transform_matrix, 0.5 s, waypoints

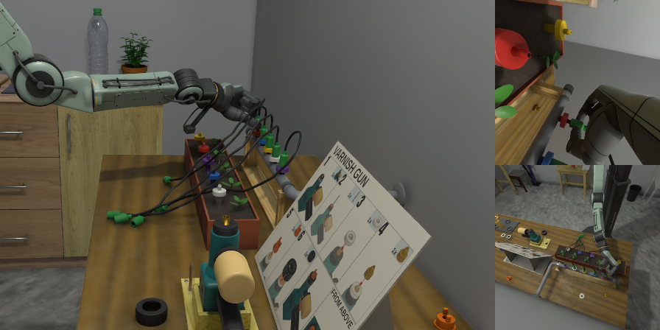R 263 773 159, 58 69 -43, -76 65 3, 4, tips 24 39 128, 24 70 131, 8 54 75, -13 52 66. Base. Camera 1332 -272 564, -69 64 -33, 66 74 7
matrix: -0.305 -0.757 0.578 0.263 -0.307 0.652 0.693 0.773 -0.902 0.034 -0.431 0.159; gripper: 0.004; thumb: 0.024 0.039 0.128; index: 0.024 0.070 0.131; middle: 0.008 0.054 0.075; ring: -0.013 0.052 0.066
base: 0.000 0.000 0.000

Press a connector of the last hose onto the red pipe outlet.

matrix: -0.304 -0.757 0.578 0.263 -0.316 0.652 0.689 0.773 -0.899 0.027 -0.437 0.143; gripper: 0.000; thumb: 0.025 0.051 0.123; index: 0.026 0.058 0.124; middle: 0.008 0.054 0.076; ring: -0.013 0.052 0.067
